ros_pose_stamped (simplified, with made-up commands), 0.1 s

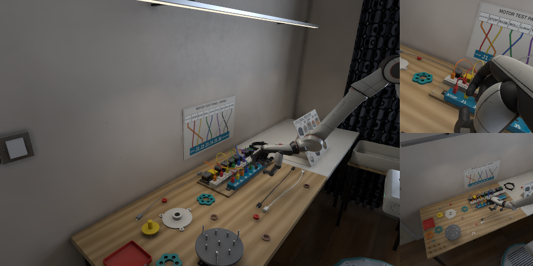R 690 231 119, 28 40 -87, 95 3 32, 12, tips 24 43 154, 25 91 157, 9 62 105, -14 57 94, -30 56 85. Base. Camera 284 1260 717, 57 -75 -35, -80 -61 1
pose: {position: {x: 0.6899, y: 0.2313, z: 0.1190}, orientation: {x: -0.651, y: -0.716, z: -0.250, w: 0.031}}
gripper: {position: 0.0124}
thumb: {thumb_x: 0.0242, thumb_y: 0.0425, thumb_z: 0.1544}
index: {index_x: 0.0248, index_y: 0.0908, index_z: 0.1569}
middle: {middle_x: 0.0087, middle_y: 0.0617, middle_z: 0.1054}
ring: {ring_x: -0.0140, ring_y: 0.0568, ring_z: 0.0939}
little: {little_x: -0.0300, little_y: 0.0557, little_z: 0.0848}
base: {forward: 0.0000, left: 0.0000, turn_left: 0.000}

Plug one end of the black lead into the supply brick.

pose: {position: {x: 0.6728, y: 0.2484, z: 0.1091}, orientation: {x: -0.658, y: -0.705, z: -0.240, w: 0.114}}
gripper: {position: 0.0122}
thumb: {thumb_x: 0.0242, thumb_y: 0.0426, thumb_z: 0.1551}
index: {index_x: 0.0248, index_y: 0.0903, index_z: 0.1568}
middle: {middle_x: 0.0084, middle_y: 0.0619, middle_z: 0.1050}
ring: {ring_x: -0.0141, ring_y: 0.0567, ring_z: 0.0938}
little: {little_x: -0.0302, little_y: 0.0563, little_z: 0.0842}
base: {forward: 0.0002, left: -0.0001, turn_left: 0.000}
